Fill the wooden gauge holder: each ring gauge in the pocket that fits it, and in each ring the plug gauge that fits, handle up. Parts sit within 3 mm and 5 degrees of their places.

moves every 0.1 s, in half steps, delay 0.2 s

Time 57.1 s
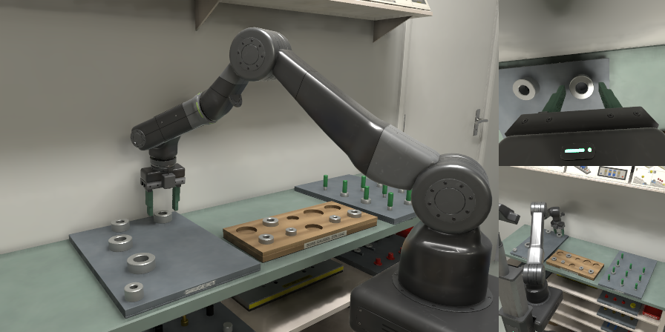C513 R438597519492599511582500558064e505493461

hold
R503498500500500500472
hold
hold
hold
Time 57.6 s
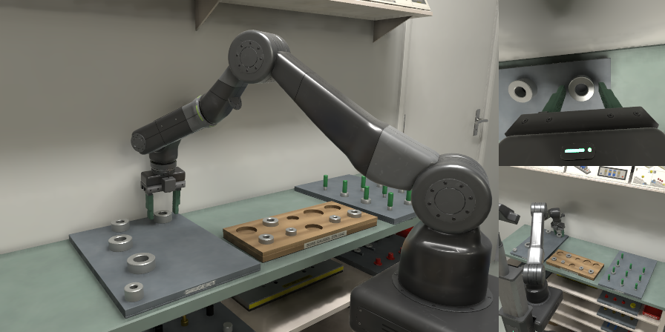C513 R438598519492599511582500558064e505493461

hold
hold
hold
hold
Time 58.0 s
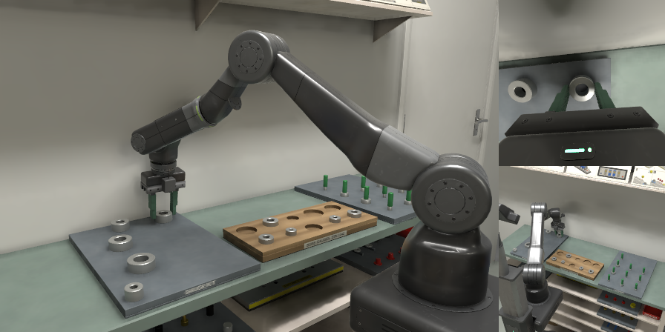C513 R438598519492599511582500558048e505493461

R503486500
R504474501
R518460503
R535456505
R564464511
R590482515
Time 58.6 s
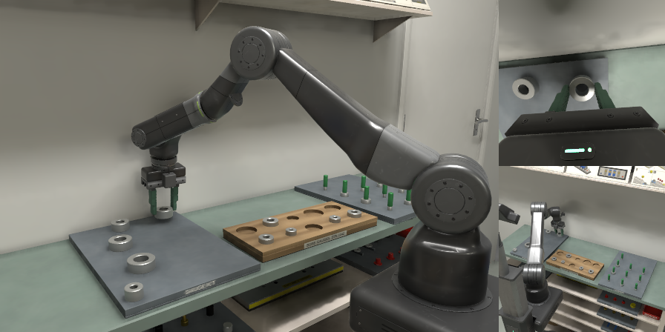C513 R440593519492599511582500558048e508488460

R608492518
R612494518
R612496518
R612498518
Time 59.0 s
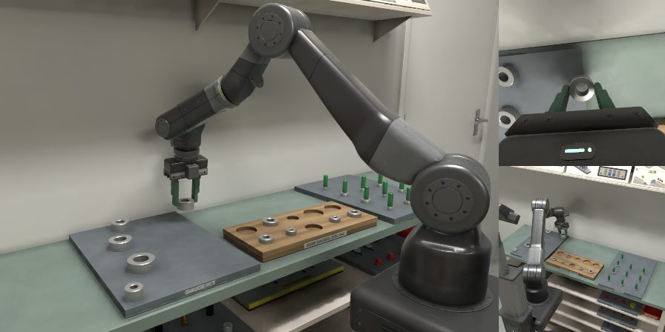C513 R459590522492599511582500558048e520477462

R612498518
R613496517
R613496517
R612496518
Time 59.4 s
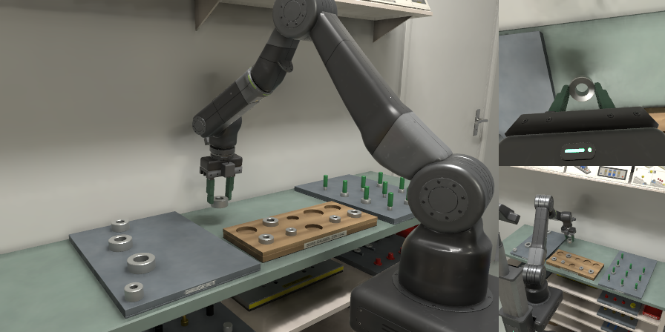C513 R483590526492599511582500558048e532469464

R612498518
R610498517
R610498517
R610498517
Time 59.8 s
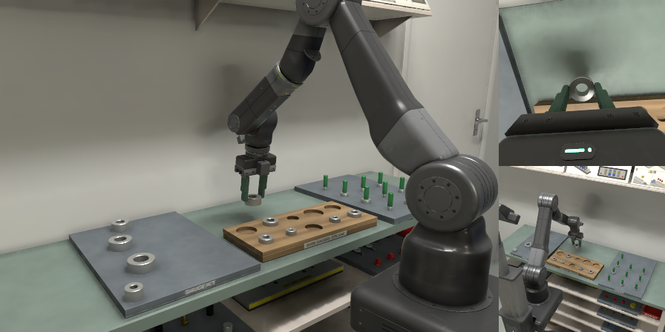C513 R507590530492599511582501558048e543464467

R610496517
R610496517
R610498517
R609498516
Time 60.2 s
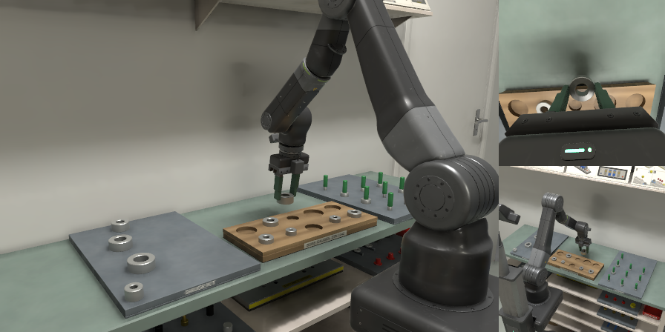C513 R531590534492599511582501558048e555461470

R598498513
R587500513
R566508510
R547516506
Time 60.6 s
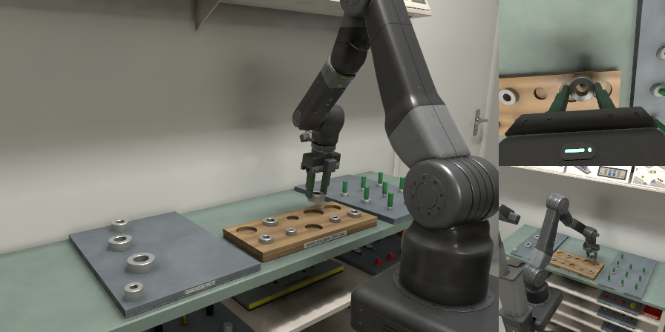C513 R553590538491599511582501558048e565460473

R526518501
R508514499
R502506497
hold
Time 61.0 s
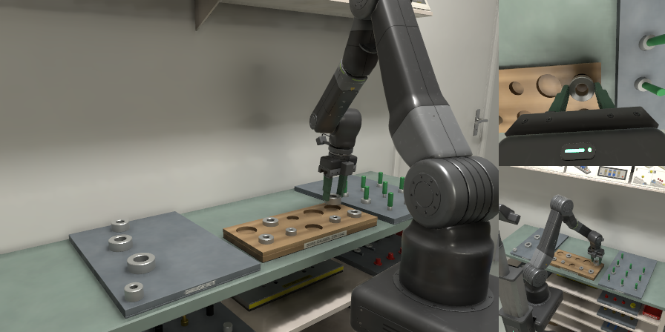C513 R561593539492599511582500558048e567462477

hold
hold
hold
hold
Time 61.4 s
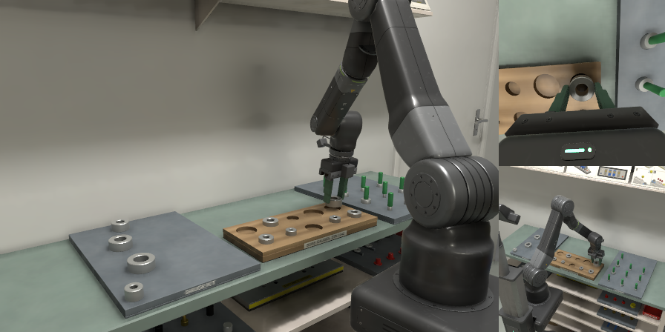C513 R561594539492599511582500558048e567462477

R498498496
hold
R498496496
hold
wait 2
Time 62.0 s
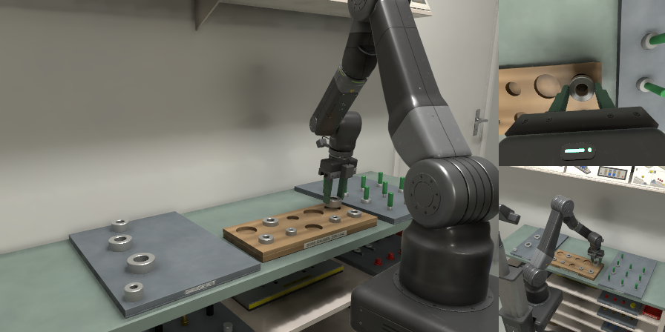C513 R561594539492599511582500558048e567462477

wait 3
R500500497
R500504497
R500508497
R501508498
R501508498
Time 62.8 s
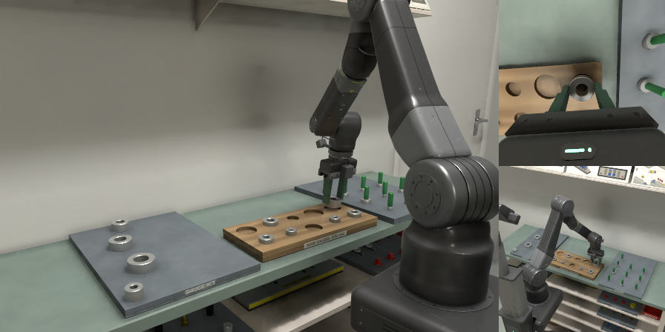C513 R561595539492599511582500558048e566462478

R500508497
R500508497
R501508496
R502506497
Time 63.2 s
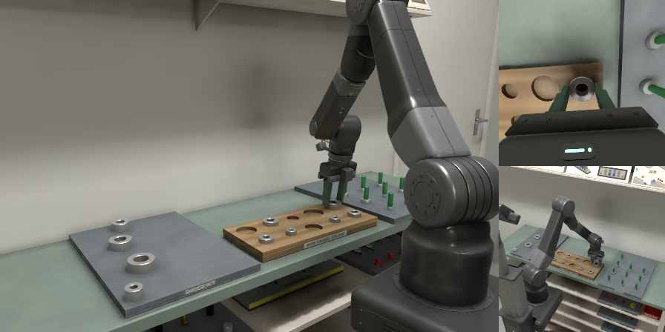C513 R561598539492599511582500558048e566464479

hold
hold
R500498497
hold
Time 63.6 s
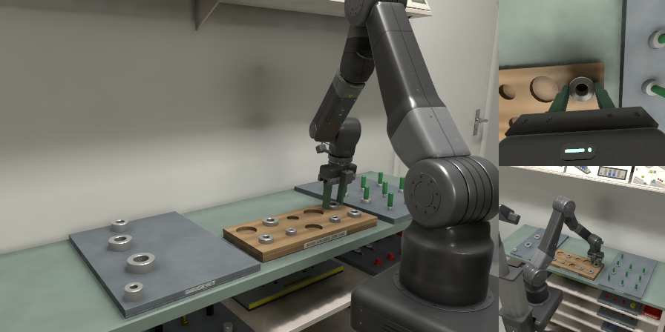C513 R561599539492599511582500558048e566464480

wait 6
R500498497500500500510
hold
hold
hold
R501496498
R501488498
R498476496
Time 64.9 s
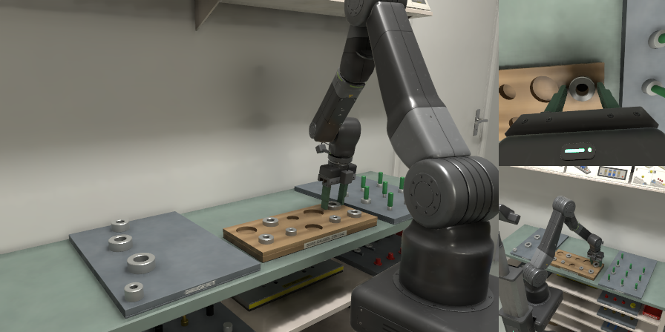C513 R561598539492599511582500558058e566464480

R490462490
R478456479500500500514
R452464461
R430478443
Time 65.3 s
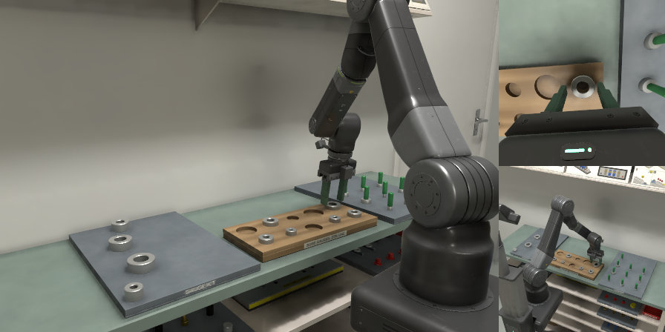C513 R559593538492599511582500558058e566460474

R415490433
R412496430
R411498429
R410498429
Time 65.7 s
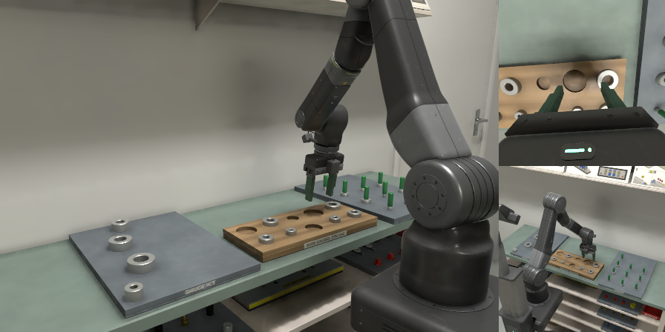C513 R544589526492599511582500558072e559456464

R410498429
R410500429
R410500429
R410500429
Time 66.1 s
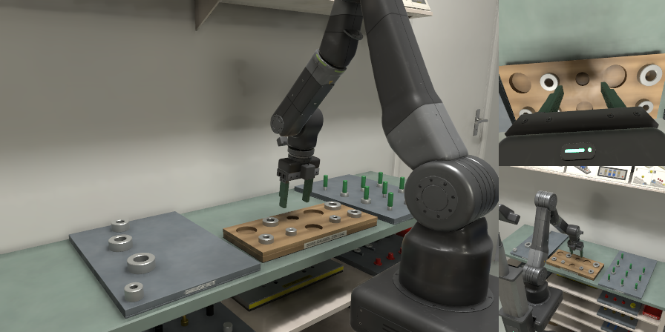C513 R522589510493599511582499558072e551455455

R410498429
R411498432
R411500432
R410500429
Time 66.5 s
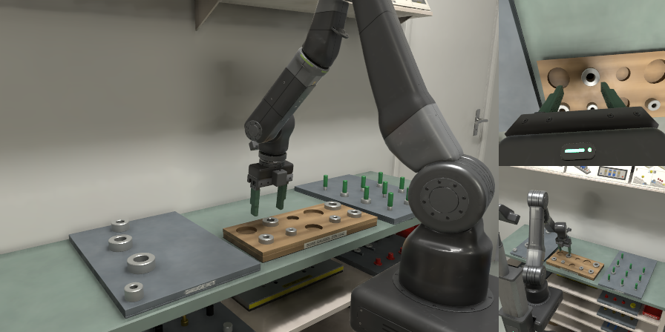C513 R505589497493599512582499558072e542456446

R410498429
R412498430
R411500432
R411500432
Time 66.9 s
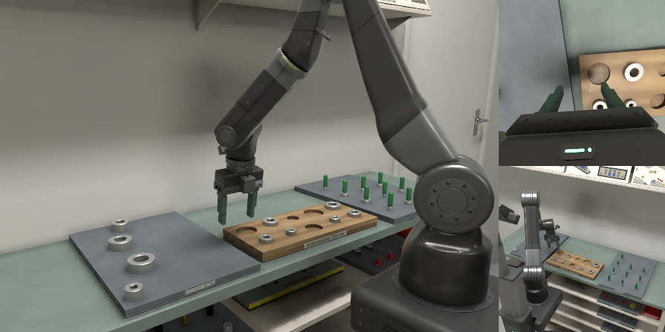C513 R486589482493599512582499558072e534458438

R412500430
R412498430
R414498431
R414498434
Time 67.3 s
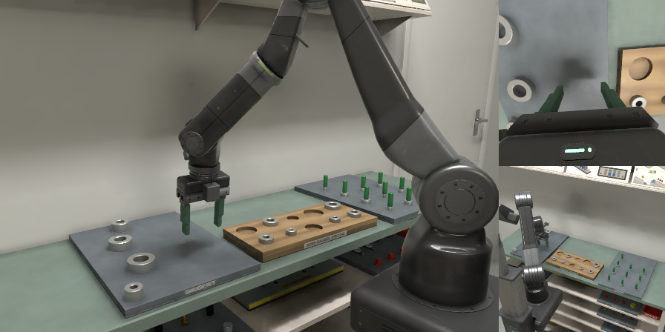C513 R466589467493599511582499558072e524463431

R422500440
R434502448
R448506459
R463512469
